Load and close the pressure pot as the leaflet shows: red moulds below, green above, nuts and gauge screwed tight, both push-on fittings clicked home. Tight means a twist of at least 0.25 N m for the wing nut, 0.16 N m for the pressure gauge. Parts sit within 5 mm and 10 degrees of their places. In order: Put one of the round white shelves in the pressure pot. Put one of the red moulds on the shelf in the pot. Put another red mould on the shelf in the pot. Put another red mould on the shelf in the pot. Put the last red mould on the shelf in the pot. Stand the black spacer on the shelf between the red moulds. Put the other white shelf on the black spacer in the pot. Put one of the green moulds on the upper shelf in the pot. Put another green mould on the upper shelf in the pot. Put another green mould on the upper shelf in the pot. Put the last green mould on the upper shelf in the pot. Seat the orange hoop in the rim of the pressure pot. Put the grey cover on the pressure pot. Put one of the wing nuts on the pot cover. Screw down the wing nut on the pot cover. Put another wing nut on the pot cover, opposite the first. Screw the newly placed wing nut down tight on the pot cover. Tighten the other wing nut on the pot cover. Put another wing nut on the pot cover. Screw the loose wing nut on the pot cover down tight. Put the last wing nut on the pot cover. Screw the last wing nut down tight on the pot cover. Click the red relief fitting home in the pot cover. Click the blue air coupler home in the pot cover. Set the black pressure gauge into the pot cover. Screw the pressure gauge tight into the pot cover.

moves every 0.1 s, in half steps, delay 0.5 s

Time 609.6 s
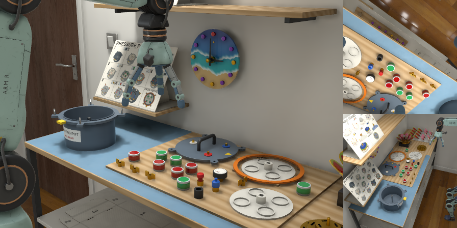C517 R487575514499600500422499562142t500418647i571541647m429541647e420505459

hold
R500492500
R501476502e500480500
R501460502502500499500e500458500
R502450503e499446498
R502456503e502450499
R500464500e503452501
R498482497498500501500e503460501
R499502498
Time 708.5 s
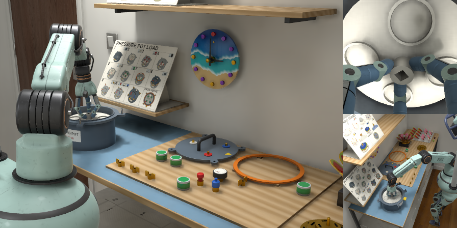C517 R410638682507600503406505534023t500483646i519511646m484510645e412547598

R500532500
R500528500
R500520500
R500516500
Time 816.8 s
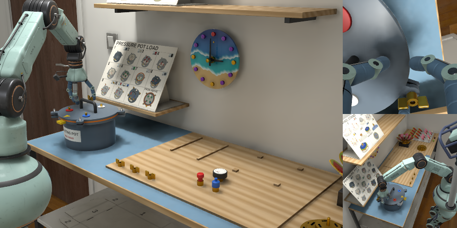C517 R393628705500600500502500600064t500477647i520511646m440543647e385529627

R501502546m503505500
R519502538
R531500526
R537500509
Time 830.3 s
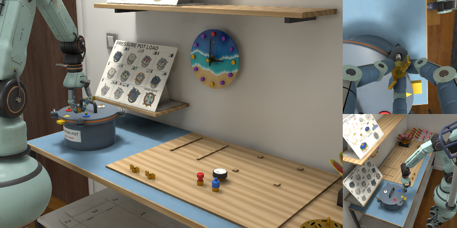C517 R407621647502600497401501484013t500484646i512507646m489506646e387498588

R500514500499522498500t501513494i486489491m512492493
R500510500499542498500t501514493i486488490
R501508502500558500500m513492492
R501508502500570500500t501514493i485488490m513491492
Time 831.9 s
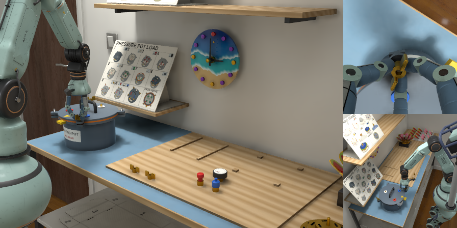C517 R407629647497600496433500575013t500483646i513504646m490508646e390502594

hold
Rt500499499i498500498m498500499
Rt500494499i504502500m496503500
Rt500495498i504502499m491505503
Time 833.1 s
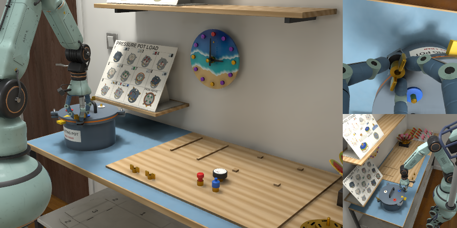C517 R407629648496600497460501592029t500476644i518506645m481513648e390502594

Rm490506501
R499502498500500500500m498503500
R494496494502500496500m499503500
R484490484506500494500m498503500
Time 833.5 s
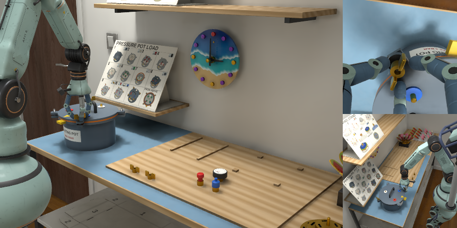C517 R407629648496600498460501591036t500477646i520510646m473515650e390502593

R467490461504500495500i499500500
R459496443m497501500
R482500448m497501500
R511502459m498499499
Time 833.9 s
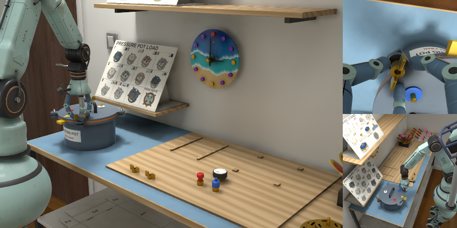C517 R407629647496600498460500592040t500477646i520510646m467518650e390501593

R514502460m498499499
R504502454m498499499
R490500455m498499499
R478500464m498499499
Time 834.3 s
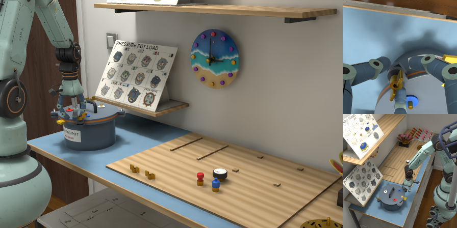C517 R401627640500600501460499591046t500477646i520511646m460525651e386497586

R468500479
R462500494
R461500508
R467500523
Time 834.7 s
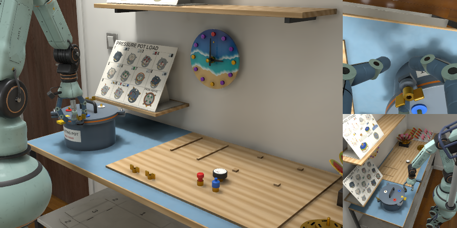C517 R403627633500600501459499591059t500477646i520510646m446539648e385495581

R479502535
R493502541
R510500538m499503500
R523500533
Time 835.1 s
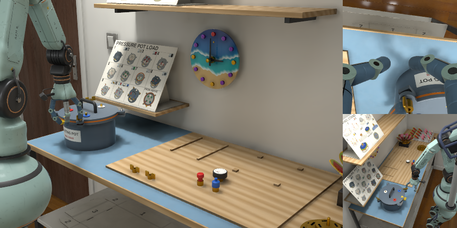C517 R397627628500600501460499592062t500477646i520510646m437536646e383494578

R532500521
R539502508
R536502491
R531500478m498500499
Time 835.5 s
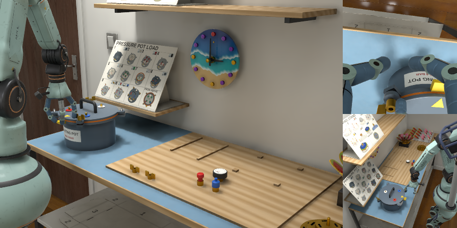C517 R392627634500600500460500592058t500477646i520510646m445535648e382495582

R521500468
R508500461m498498500
R490500462
R477500467
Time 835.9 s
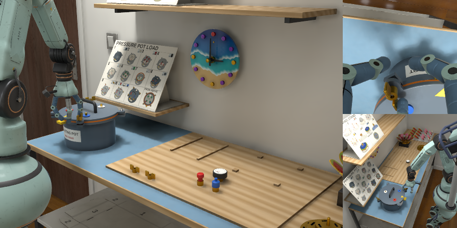C517 R399627638500600500459499591058t500477646i520510646m446537648e385497585

R467500478m503497501
R460500490
R460502507
R464502522
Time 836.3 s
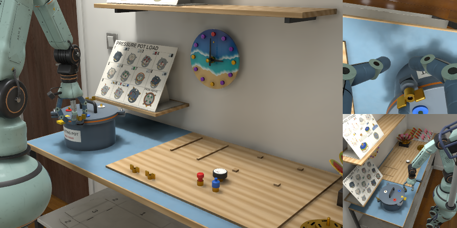C517 R403627632499600501459499591061t500477646i520510646m443541647e386496581

R475502537m509505501
R490502543m501501500
R508500539
R520500532
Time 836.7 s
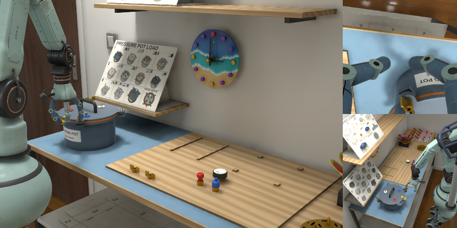C517 R397627628500600501460499592064t500477646i520510646m435537646e383494578

R532500521
R539502508
R536502491m498501499
R532500480
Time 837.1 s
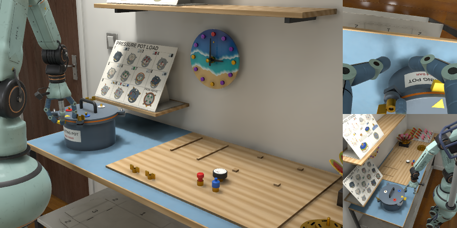C517 R393628634500600500460500592058t500477646i520510646m444535648e382495582

R521500468m498499500
R506500462
R491500464
R479500466m500497500
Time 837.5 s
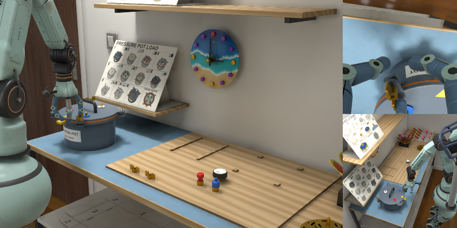C517 R399628638500600500459499591059t500477646i520510646m444536648e385497585

R468500477
R462500489m504497501
R462502506
R466502521
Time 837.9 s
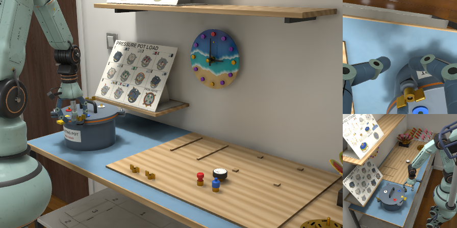C517 R403628632499600501459499591061t500477646i520510646m441540647e386496582

R474502535m506503501
R487502542
R505500541
R521500537
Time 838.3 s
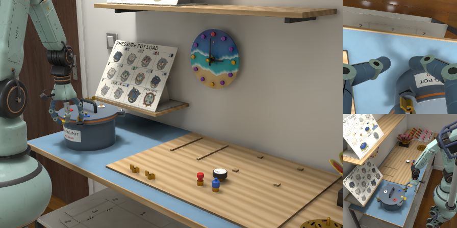C517 R397628628500600501460499592064t500477646i520510646m434537645e383494578

R533500525
R536502512m497501499
R535502494
R532500480
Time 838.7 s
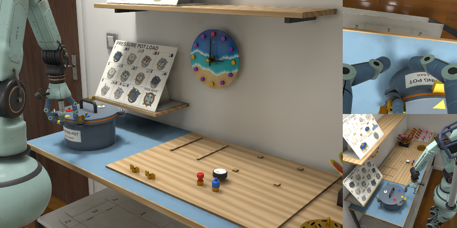C517 R393628633500600500461500592058t500477646i520510646m441531647e382495582

R522500469m497499500
R509500463
R494500462m499498500
R480500465
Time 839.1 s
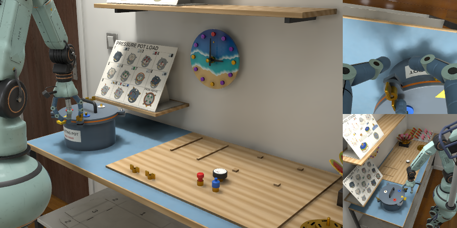C517 R398628638500600500459499591059t500477646i520510646m443536647e385497585

R468500477
R463500491m504497501
R462500506
R465500520m504500501
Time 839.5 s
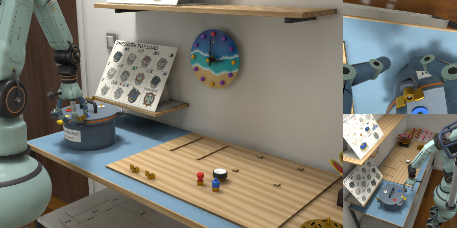C517 R403628633499600501459499591062t500477646i520510646m440538646e386496582

R475502533
R487502542
R504502544
R520502539
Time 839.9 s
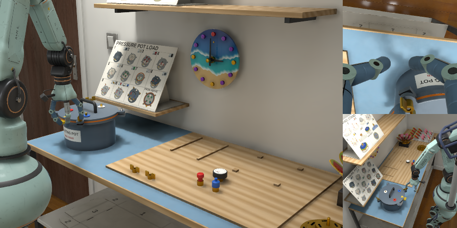C517 R398628628500600501460499592064t500477646i520510646m434536645e383494579

R533500525
R539500517m497501499
R545500523
R549502534
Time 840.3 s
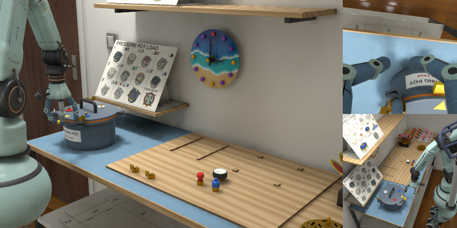C517 R392628633500600500461500592058t500477646i520510646m441530647e382495582

R550502548
R548500556i500501500
R528500537
hold
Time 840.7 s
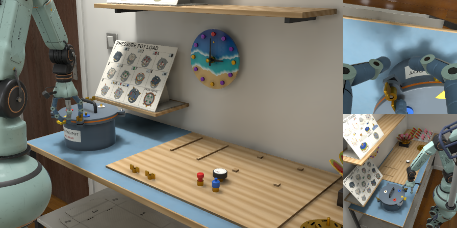C517 R398628639500600500459499591059t500477646i520510646m442536647e385497586

R500500500
hold
R500500500500508500500
R502500496500544500500
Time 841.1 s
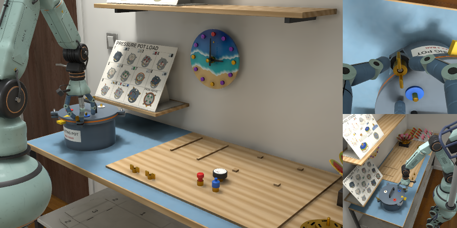C517 R409628648499600500460499591061t500477646i520511646m440535646e390501593

R504500491499584498500
R506500485499602498500
R504500486502606499500
R502500487502606499500
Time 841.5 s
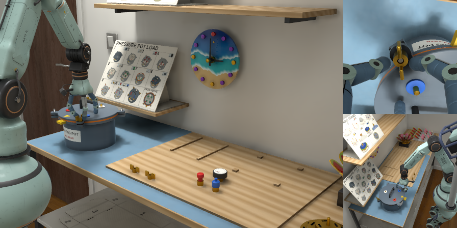C517 R410629650499600500460499591061t500477646i520511646m440535646e390502594

R499500487500608500500
R498498488501606502500i499500501
R498500488501606502500i496500501
R494500490500608500500i493500500
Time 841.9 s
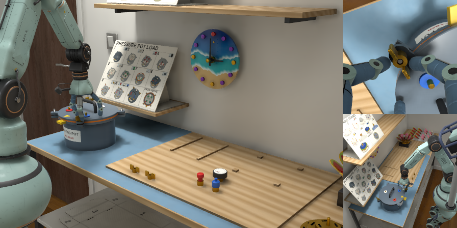C517 R411629648500600500511500599061t500477646i520511646m440535646e390501593

R491500492500606500500i490501499
R489502493500606500500i488502497
R489502493500606500500i489502496
R488500495500606500500i490501495
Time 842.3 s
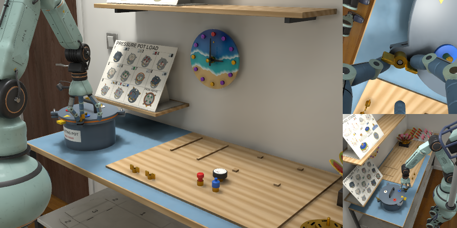C517 R411628645500600500579500562062t500477646i522511647m440535646e390500591

R486500496501606502500i491501494
R486500499501604502500
R486500503500608500500t500499501
R488498507500608500500t500498501
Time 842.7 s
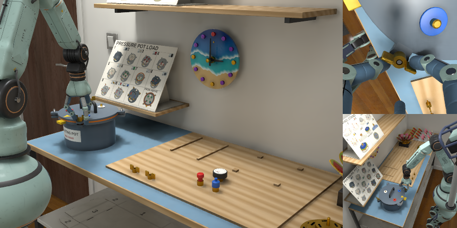C517 R409628644500600500599500485061t500477646i520511648m440535646e389500590

R491498508500600500500t500496502i486502496
R494498506500564500500t500495502i482502496
Rt500498500i494501500
Rt500496500i487502499
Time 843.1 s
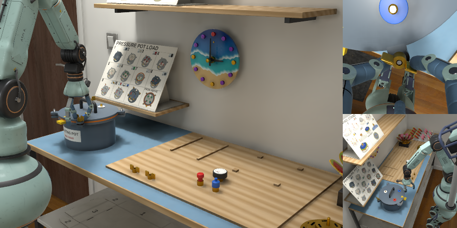C517 R406629643500600500559500419062t500478646i522511646m440535646e388499590

R503500501501504502500t500495500i481503498
R503500501t500493501i475504495
Rt500492502i471505493
R503500501500496500500t500491502i469504489
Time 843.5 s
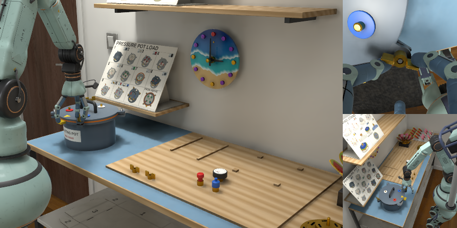C517 R404628645500600500498500400063t500479647i526510647m440535646e388499590

R503500498500458500500
R506498494499424503500
R502480492499440503500t500504500i501499498
R495460496500474500500t500509499i509496498
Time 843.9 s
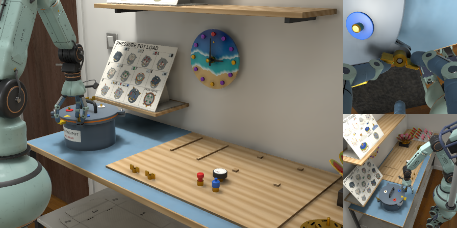C517 R404628645500600500496500400063t500478646i526509649m440535646e388499590

R494446501500470500500t500507499i516492498
R498446513500448500500t500502500i510496500
R500456528498434501500t500499500i501501501
R500470537498430501500i495503502
